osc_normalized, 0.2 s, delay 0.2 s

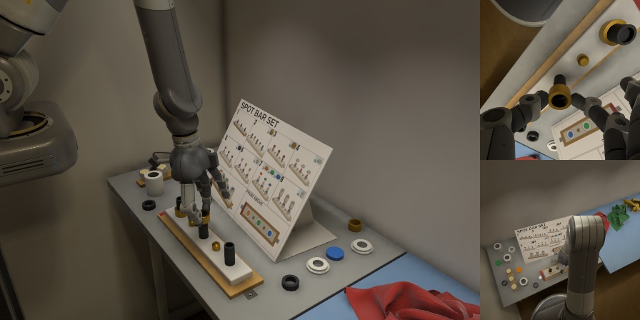R 403 -134 106, 9 -10 -99, 71 70 0, 29, tips 0 -28 176, 30 95 176, 0 25 178, -30 94 176. Camera 76 -922 664, 43 78 -45, 87 -49 -2

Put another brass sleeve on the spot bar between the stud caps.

[0.000, 0.000, -0.031, 0.000, 0.000, 0.000, 0.81, 0.000, 0.000, 0.000, 0.000, 0.000, 0.000, 0.000, 0.000, 0.000, 0.000, 0.000, 0.000]
